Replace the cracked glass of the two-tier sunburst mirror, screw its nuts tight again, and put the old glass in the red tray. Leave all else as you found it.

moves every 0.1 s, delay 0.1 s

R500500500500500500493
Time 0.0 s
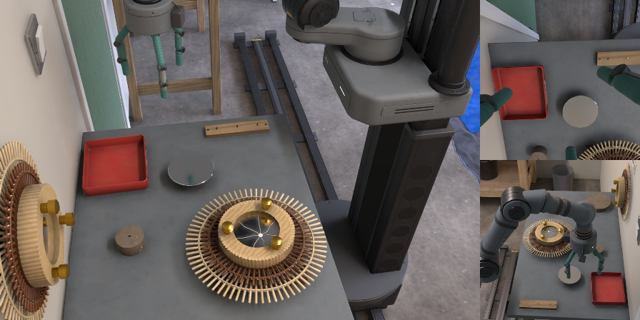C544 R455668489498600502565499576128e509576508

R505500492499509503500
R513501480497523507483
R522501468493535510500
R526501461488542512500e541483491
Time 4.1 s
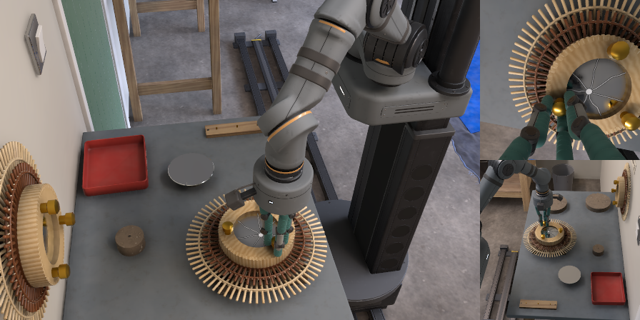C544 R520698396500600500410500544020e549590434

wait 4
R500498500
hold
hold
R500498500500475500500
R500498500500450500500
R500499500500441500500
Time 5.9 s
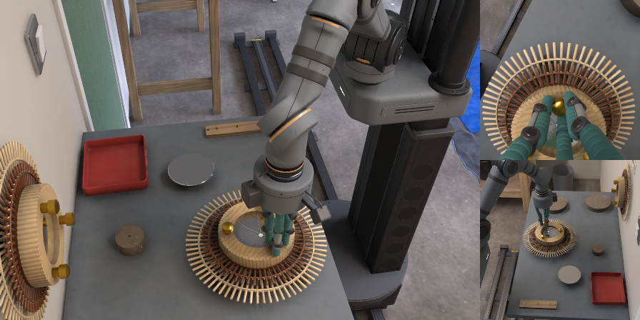C544 R520698396500600500501500400020e544587435

R500499499500440500500
R500499499500439500500
R500499499500439500500
R500499500500440500500
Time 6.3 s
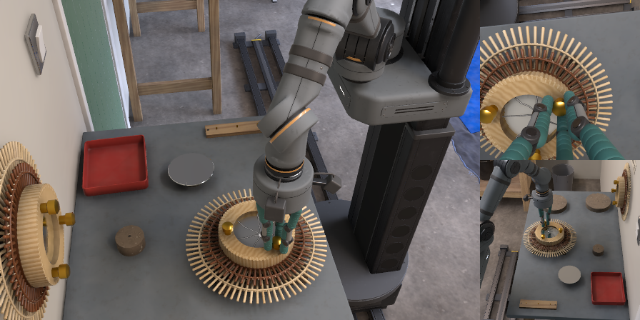C544 R520698396500600500579500439020e541586436

R500499500500441500500
R500499500500440500500
R500499499500440500500e499500501
R500499499500441500500
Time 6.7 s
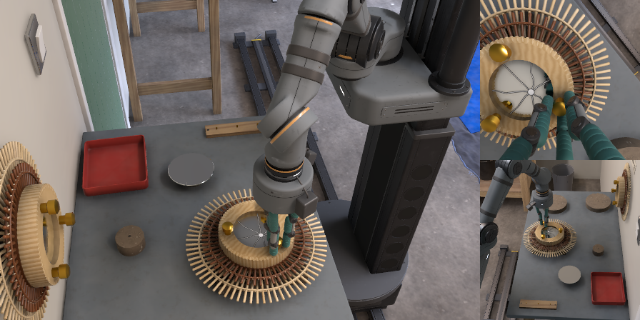C544 R520698396500600500597500523020e539586438

R500499500500441500500
R500499500500440500500
R500499500500440500500
R500499500500441500500
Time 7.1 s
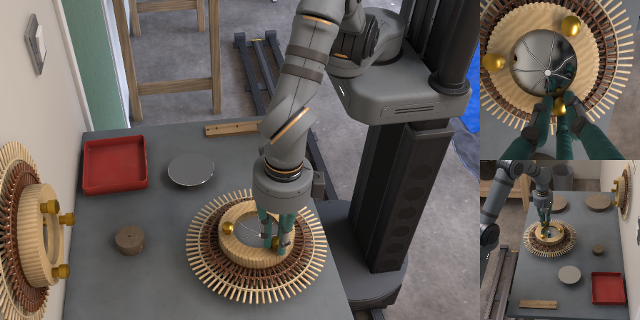C544 R520698396500600500543500590020e538587438

R500499500500443500510
R500499500500464500508
R500499500500487500500
hold
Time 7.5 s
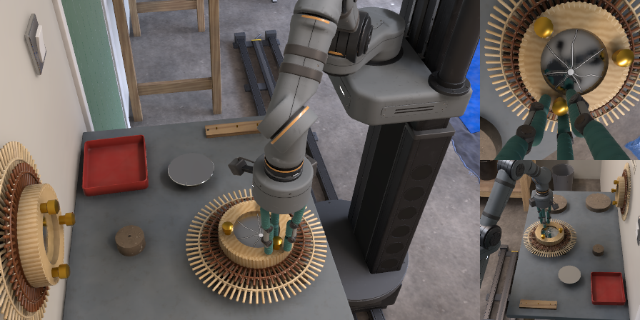C544 R520698396500600500479500598028e537587439

hold
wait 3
R500501500
hold
R500501501
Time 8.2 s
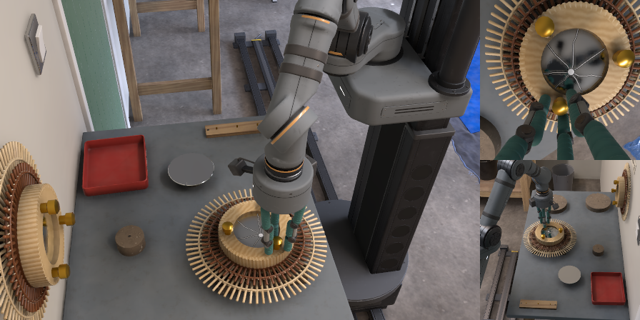C544 R520698396500600500480500598028e537587439

hold
R500500500
R500500500500504500500
R500500500500525500500
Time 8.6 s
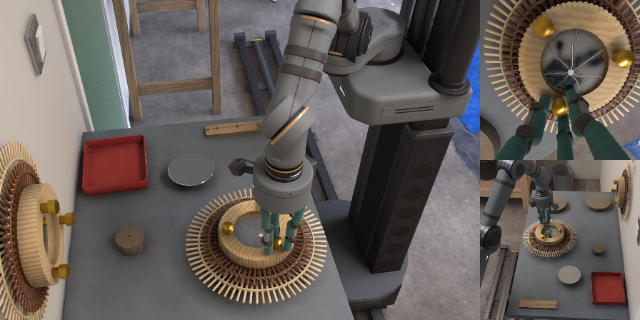C544 R520698396500600500480500598028e537587439

R500500500500547500500
R501500500500557500500
R500500500500560500500
R500500500500560500500
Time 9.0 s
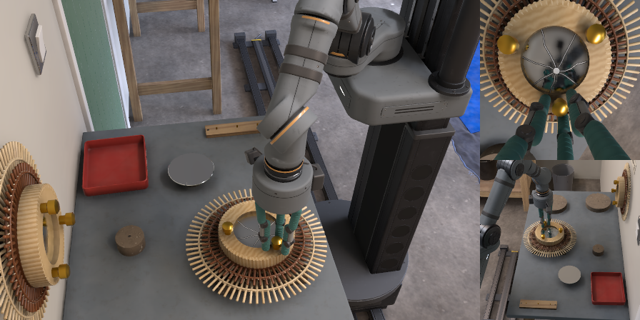C544 R520698396500600500537500593028e537587439

R500500500500560500500e507498496
R500500500500560500500
R501500499500561500500
R500500500500560500500
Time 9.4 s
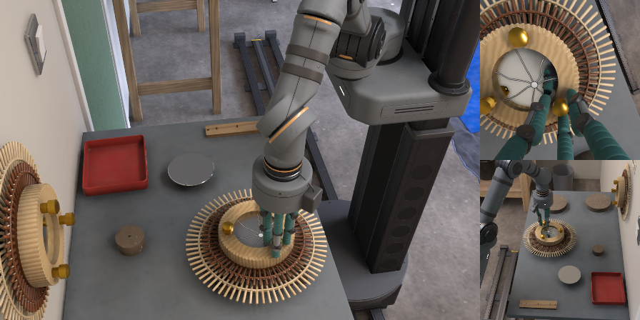C544 R520698396501600500596500529028e539586437

R499500501500560500500
R500500500500559500500
R500500500500560500500
R500500500500560500500
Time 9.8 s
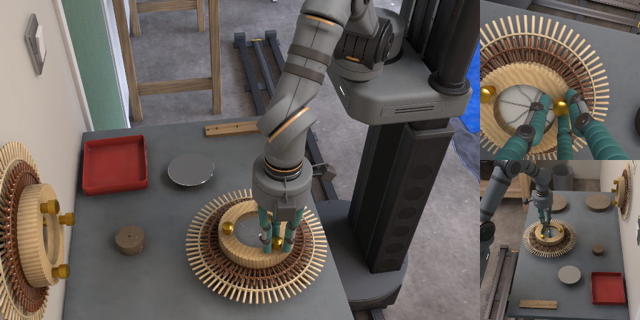C544 R520698396500600500583499444028e541586437

R500500500500560500500
R500500500500559500500
R500500500500560500500
R500499500500560500500
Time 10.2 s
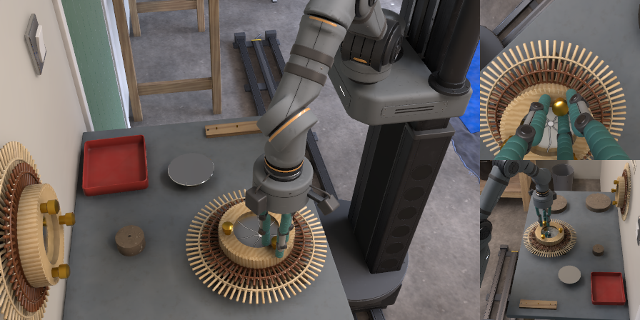C544 R520698396500600500508500400028e543587436

R500499500500560500500
R500500500500559500500
R500501500500560500500
R500500500500559500500e508505498
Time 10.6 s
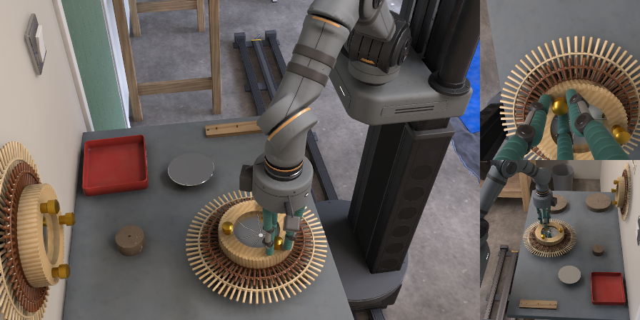C544 R520698396500600500427500432028e545587435

R500500500500560500500
R501500500501560500500
R500500500501556500486
R499500500500535500500
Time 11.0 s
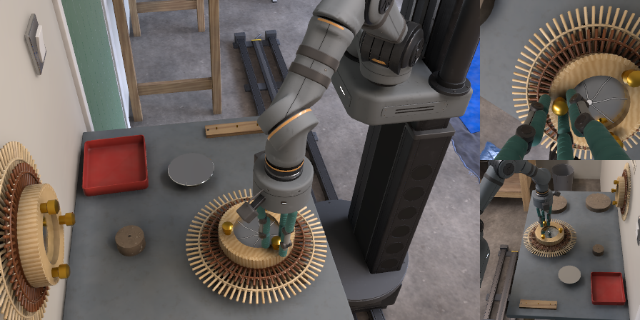C544 R520698396500600499400500503028e548589435

R500500500500512500500
hold
hold
hold
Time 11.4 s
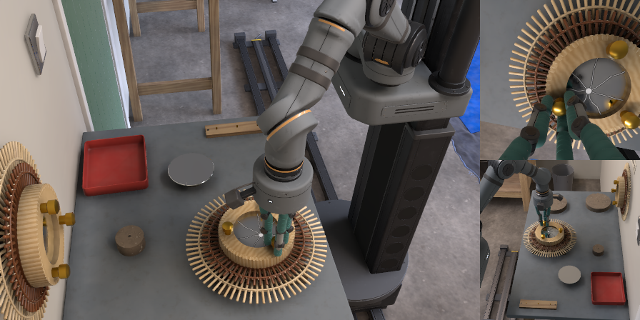C544 R520698396500600500410500544020e548590435

R500500500500500501492
hold
hold
hold
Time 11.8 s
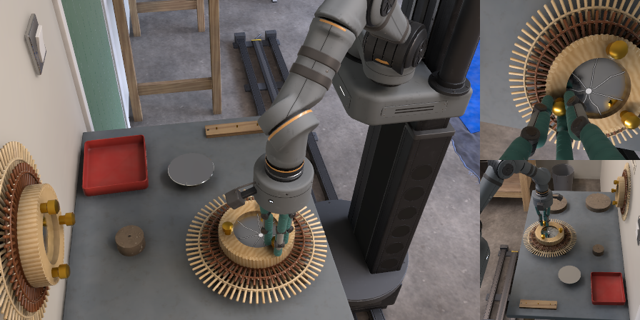C544 R520698396500600500410500544020e549590435

hold
R500500500500475500500
R500500500500450500500
R500500500500440500500
R500500500500440500500
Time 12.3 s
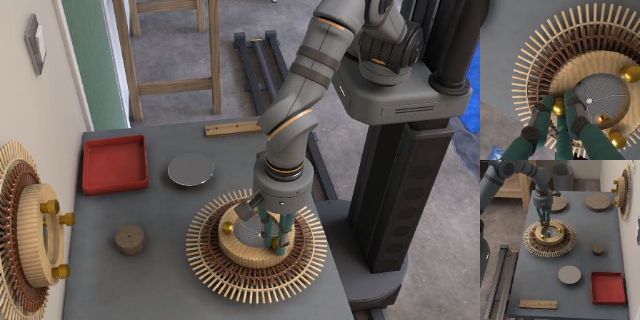C544 R520698396500600500400500498020e548589435

R500500500500440500500
R500500500500440500500
R500500500500441500500
R500500500500441500500
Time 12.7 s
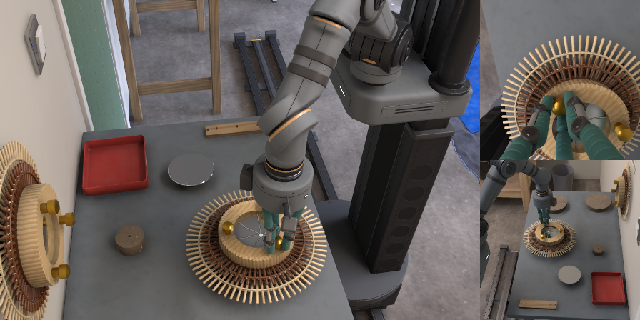C544 R520698396500600500439500421020e545588435

R500500500500440500500
R500500500500440500500
R500500500500440500500
R500500500500441500500
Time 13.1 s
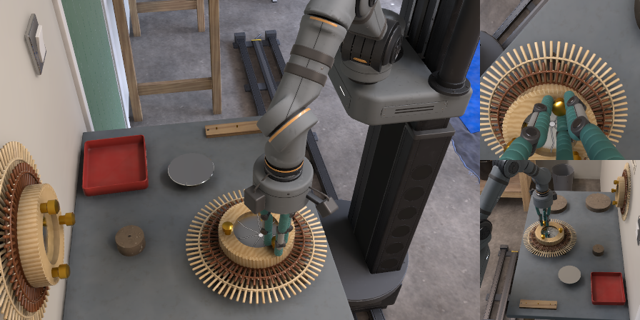C544 R520698396500600500524500403020e543587436

R500500500500440500500
R500500500500440500500
R500500500500441500500
R500500500500441500500e499500501
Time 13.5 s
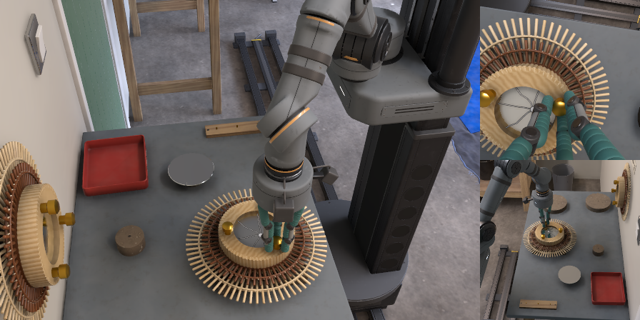C544 R520698396500600500591500458020e541586437

R500500500500440500500
R500500500500441500500
R500500500500439500500
R500500500500439500500
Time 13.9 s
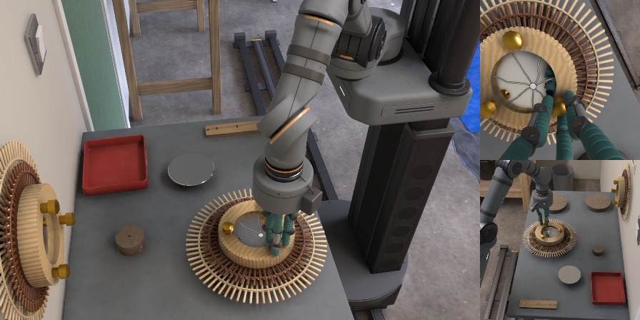C544 R520698396500600500590500543020e539587437

R500500500500440500500
R500500500500441500500
R500500500500440500500
R500500500500444500510
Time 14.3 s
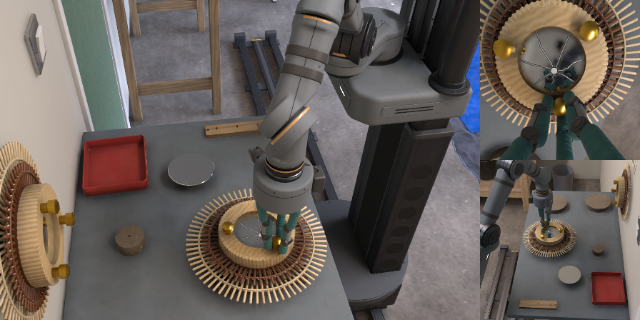C544 R520698396500600500522500598020e538587439

R500500500500465500508
R500500500500487500500
hold
hold
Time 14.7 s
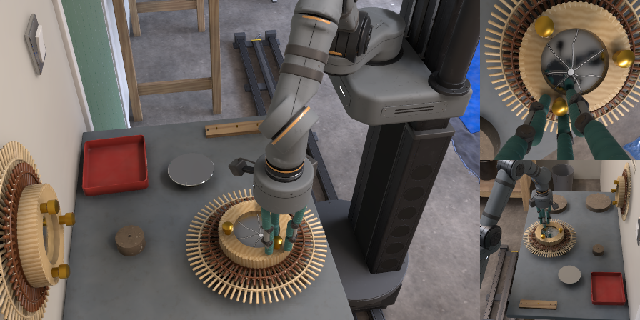C544 R520698396500600500479500598028e537587439

hold
R500500500500525500500
R500500500500550500500
R500500500500559500500
R500500500500560500500e506497496
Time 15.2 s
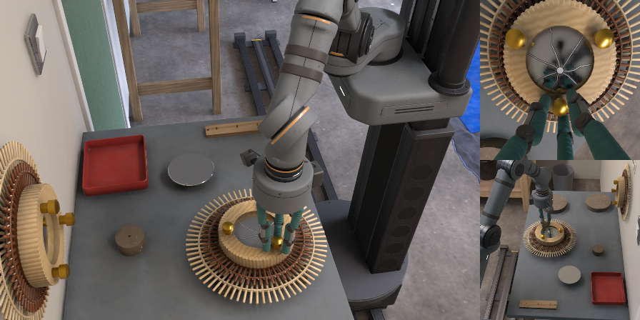C544 R520698396500600500526500597028e537587439

R500500500500561500500
R501500499500560500500
R500500500500560500500
R499500500500560500500
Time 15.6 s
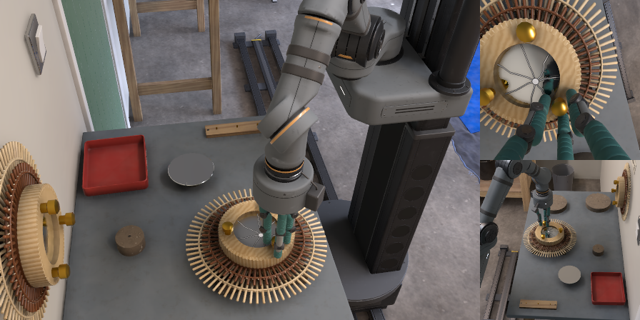C544 R520698396500600500591499540028e539586437

R500500500500561500500
R501500500500559500500
R500500500500560500500
R500500500500560500500
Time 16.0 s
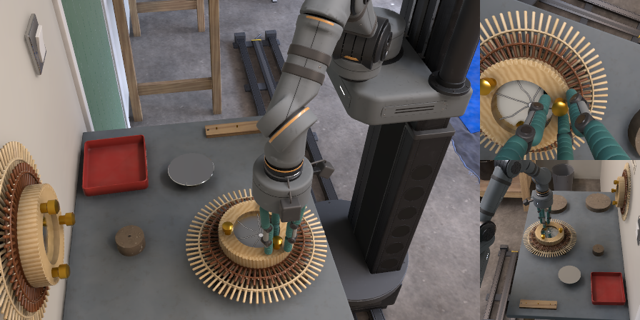C544 R520698396501600500589499453028e540586437

R500500500500560500500
R500500500500560500500
R500500500500560500500
R500500500500560500500
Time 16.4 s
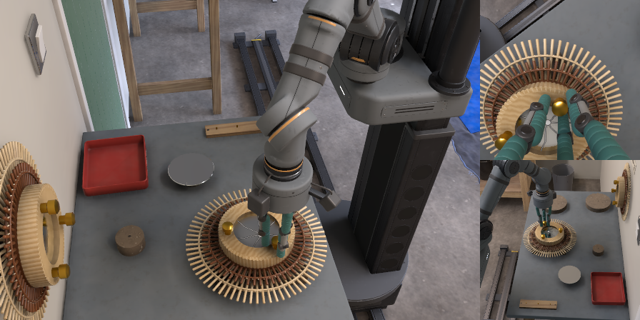C544 R520698396501600500519499402028e542586436

R500500500501560500500e509503498
R500500500501559500500
R501500500500560501500
R500500500500560501500
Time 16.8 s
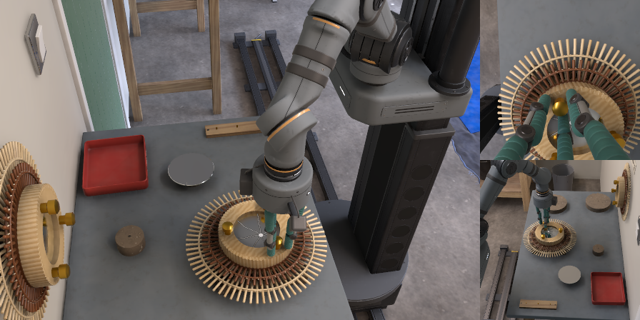C544 R520698396501600500444500417028e545588435

R499500501500560500500
R500500500500560500500
R500500499500560500500
R500500500500555500486
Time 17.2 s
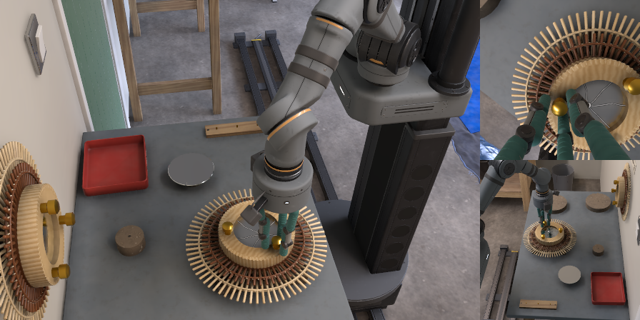C544 R520698396500600500400500503028e547588435

R500500501500535500500
hold
hold
R500500500501500500500
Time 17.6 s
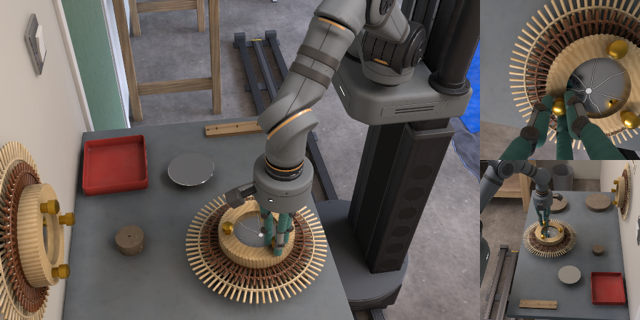C544 R520698396500600500410500544021e548589435

hold
R500500500500500500492
hold
hold
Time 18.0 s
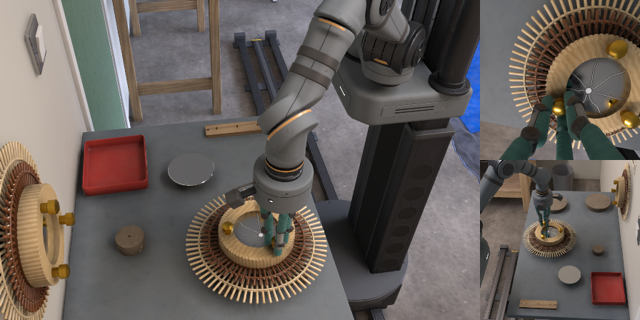C544 R520698396500600500410500544020e548589435

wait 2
R500500500500475500500
R500500500500450500500
R500500500500440500500
R500500500500440500500
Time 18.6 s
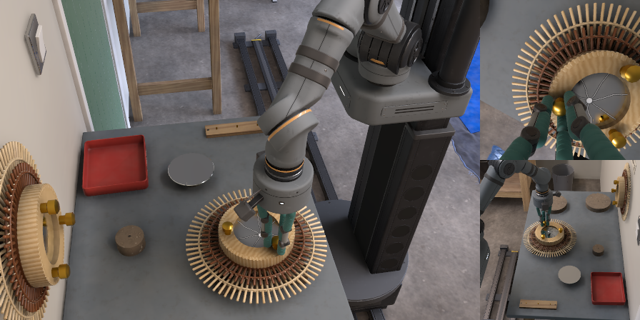C544 R520698396500600500400500499020e547589435

R500500500500440500500
R500500500500440500500
R500500500500441500500
R500500500500440500500
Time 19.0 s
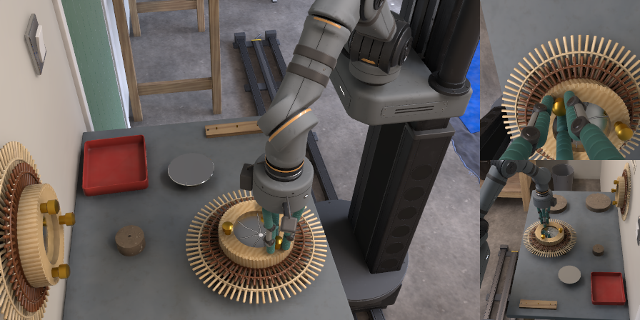C544 R520698396500600500438500421020e545587435

R500500500500440500500
R500500500500440500500
R500500500500440500500
R500500500500440500500e498500501
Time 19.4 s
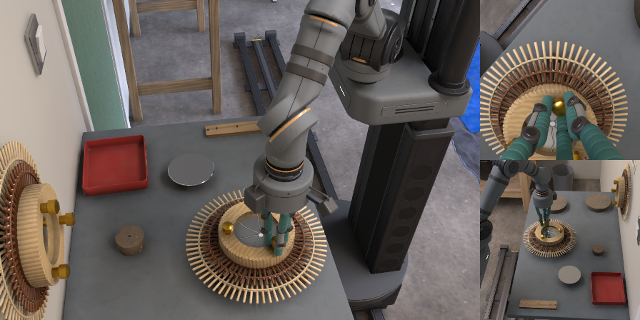C544 R520698396500600500523500403020e543587436

R500500500500440500500
R500500500500441500500
R500500500500441500500
R500500500500440500500
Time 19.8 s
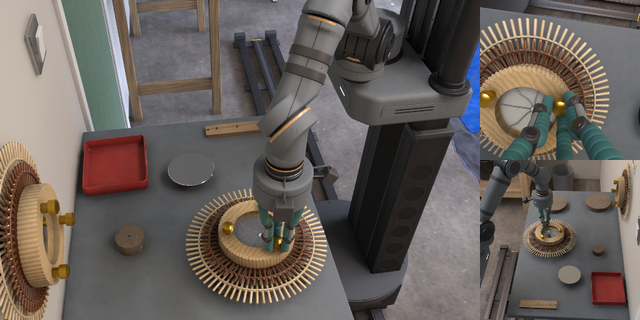C544 R520698396500600500590500457020e541586437

R500500500500440500500
R500500500500440500500
R500500500500440500500
R500500500500440500500
